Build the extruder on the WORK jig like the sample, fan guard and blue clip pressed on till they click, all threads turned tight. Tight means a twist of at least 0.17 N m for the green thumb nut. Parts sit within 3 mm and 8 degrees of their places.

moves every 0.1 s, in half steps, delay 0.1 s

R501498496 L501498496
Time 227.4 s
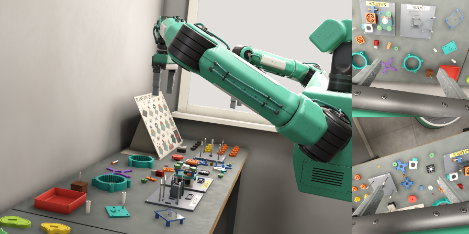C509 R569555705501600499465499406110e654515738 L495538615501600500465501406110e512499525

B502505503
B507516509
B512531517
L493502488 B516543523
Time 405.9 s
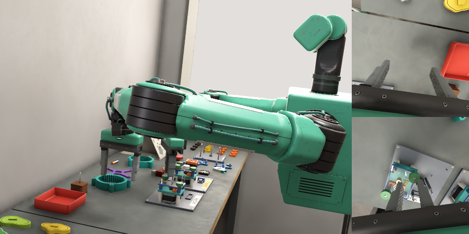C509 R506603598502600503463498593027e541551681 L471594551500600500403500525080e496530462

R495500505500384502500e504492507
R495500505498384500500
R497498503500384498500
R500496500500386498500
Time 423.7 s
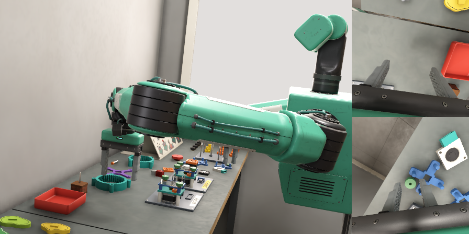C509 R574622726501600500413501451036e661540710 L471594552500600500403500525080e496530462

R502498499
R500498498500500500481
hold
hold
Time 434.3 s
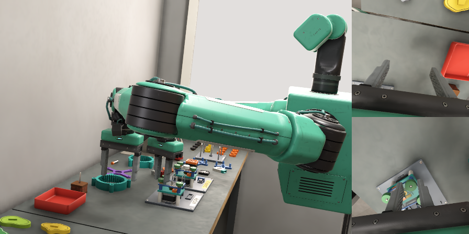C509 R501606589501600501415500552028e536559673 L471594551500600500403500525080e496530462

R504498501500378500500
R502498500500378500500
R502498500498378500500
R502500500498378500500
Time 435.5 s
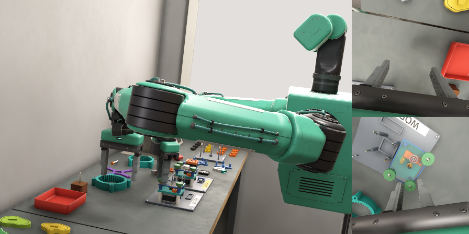C509 R501606589501600501554500416028e536553674 L471594551500600500403500525080e496530462

R502498500500428500500
hold
hold
hold
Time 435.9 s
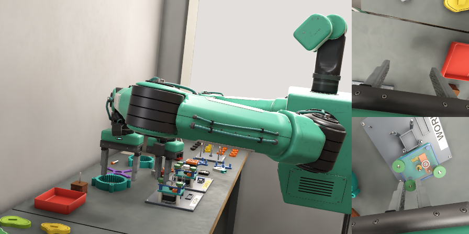C509 R501606589501600501584500446021e536552674 L471594551500600500403500525080e496530462

R504498499500500500500
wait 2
R504498499500550500500
R504498499500600500500
R502498499500620500500
R502498499500622500500e499500498
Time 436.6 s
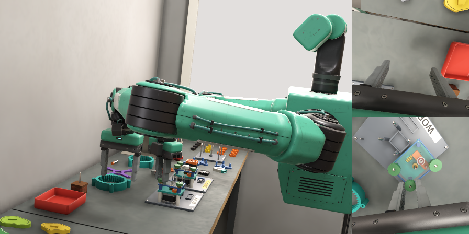C509 R501606589501600501560500420021e536553674 L471594551500600500403500525080e496530462

R502498499500622500500
R502498500500622500500
R502498500500622500500
R502498500502622500500
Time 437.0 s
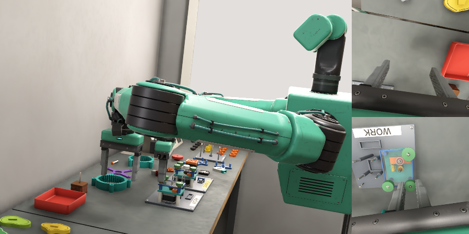C509 R501606589501600500476501403021e536553674 L471594551500600500403500525080e496530462

R504498501502622500500
R504498501502620500500
R504498501500622500500
R504498501500622500500
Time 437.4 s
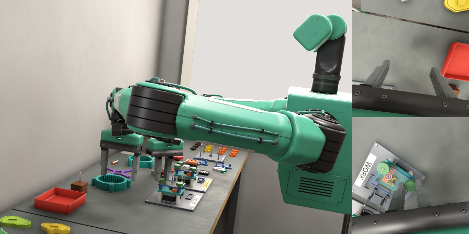C509 R501606589501600501409501458021e536555673 L471594551500600500403500525080e496530462

R504498501500622500500
R504498501502622500500
R504498501502622500500
R504498501502620500500
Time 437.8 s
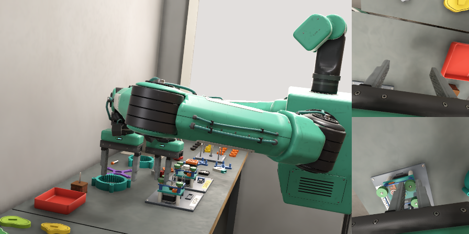C509 R501606589501600500411501545021e536557673 L471594551500600500403500525080e496530462

R504498501500620502500
R504498501500622502500
R504498501500622500500
R504498499500620498500
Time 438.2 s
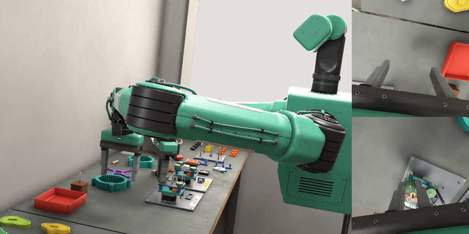C509 R501606589500600500480500598021e536560673 L471594551500600500403500525080e496530462

R504498499500622498500
R504498499500622500500
R504498499502622500500
R504498499500620500500
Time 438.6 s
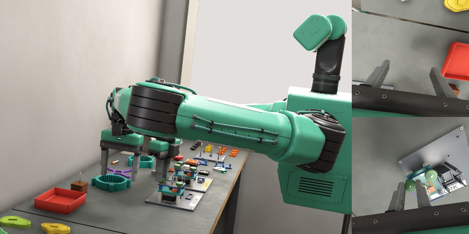C509 R501606589501600500564499577021e536563673 L471594551500600500403500525080e496530462

R504498499500622500500
R504498499500612500510
R504498499500570500507
R502498499498526500500
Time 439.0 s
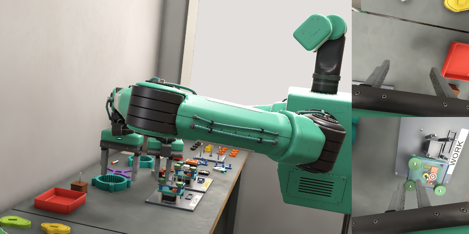C509 R501606589501600501600499501027e537566672 L471594551500600500403500525080e496530462

R502498500
R501498502500492500500
R502498500500450500500
R502498500500406500500
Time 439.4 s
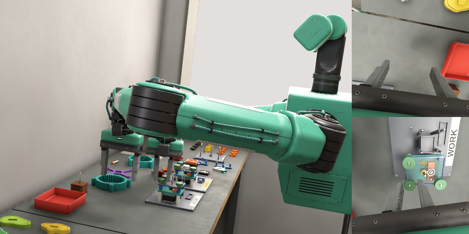C509 R501606589501600500600499491028e537567672 L471594551500600500403500525080e496530462

R502498500500384500500
R502498500500378500500
R502498500500378500500
R502498500500378500500
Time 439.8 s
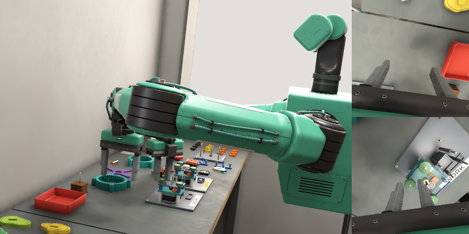C509 R501606589501600501577499564028e536564672 L471594551500600500403500525080e496530462

R502498500498380500500
R502498500498378500500
R501498502500380500500
R504498501500380500500
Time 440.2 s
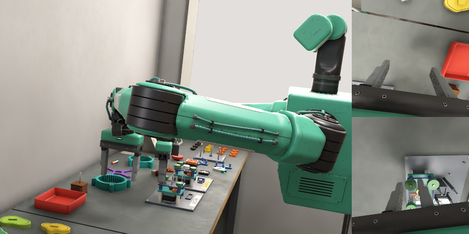C509 R501606589501600500498500600028e536561673 L471594551500600500403500525080e496530462

R504498501498378500500
R502500500498378500500
R502500500500380500500
R502498500500380500500
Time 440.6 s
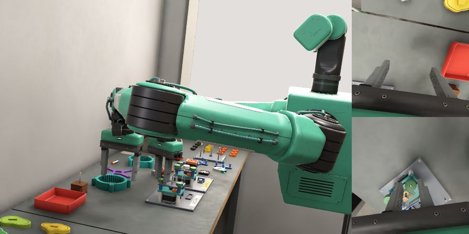C509 R501606589501600500421501561028e536558673 L471594551500600500403500525080e496530462

R502498500498378500500
R502498500498378500500
R502498500500380500500
R502498500500378500500
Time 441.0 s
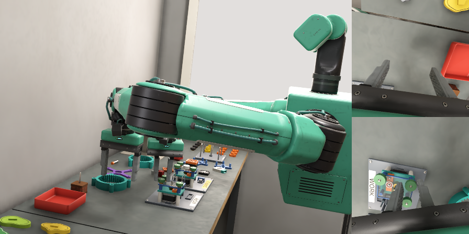C509 R501606589501600500403501477028e536556674 L471594551500600500403500525080e496530462

R502498500500378500500
R502498500500378500500
R502498500498380500500
R502498500498380500500
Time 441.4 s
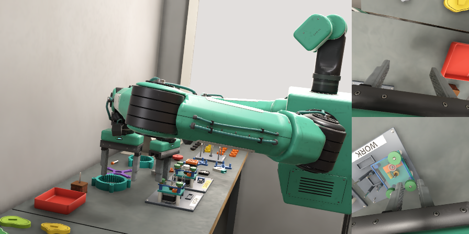C509 R501606589501600501458501409028e536555674 L471594551500600500403500525080e496530462

R502498500500378500500
R502498500500378500500
R502500500500380500500
R502500500500386500489
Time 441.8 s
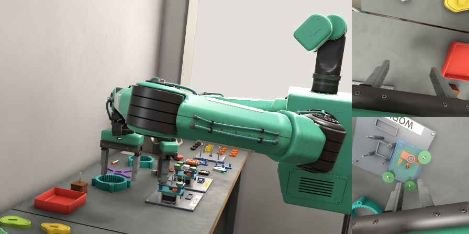C509 R501606589501600500544500410028e536553674 L471594551500600500403500525080e496530462

R504498501500428500500
R502496500500472500500
hold
hold
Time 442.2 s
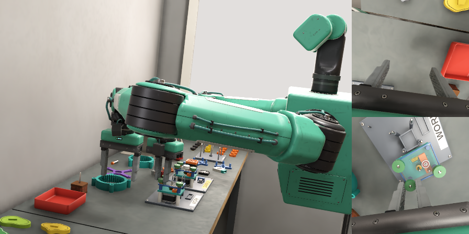C509 R501606589501600501584499446021e536552674 L471594551500600500403500525080e496530462

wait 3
R504496499
hold
hold
R504496499500550500500
R504496499500600500500
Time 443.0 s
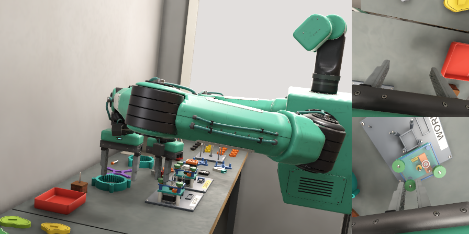C509 R501606589501600501582500443021e536552674 L471594551500600500403500525080e496530462

R504496499500620500500e500500500
R504496499500622500500
R504496499502624500500
R504496499502624500500
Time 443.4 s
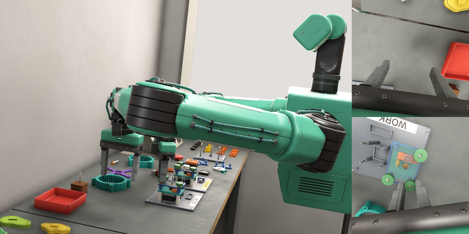C509 R501606589501600500510500400021e536553674 L471594551500600500403500525080e496530462

R504496499500624500500
R504496499500622502500
R504496499500622502500
R504496499500622500500
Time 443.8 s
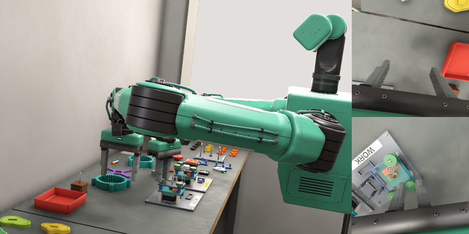C509 R501606589501600501428501431021e536554673 L471594551500600500403500525080e496530462

R504496499500622500500
R504496499500624500500
R504496499500622500500
R504496499500624500500
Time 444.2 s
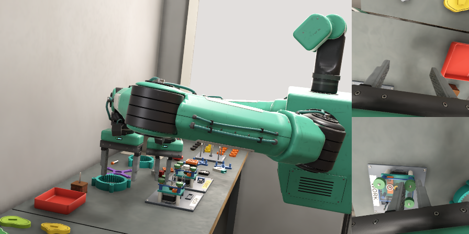C509 R501606589501600501401501513021e536556673 L471594551500600500403500525080e496530462

R504496499500624502500
R504496499500622502500
R504496499500622500500
R504496499500622500500
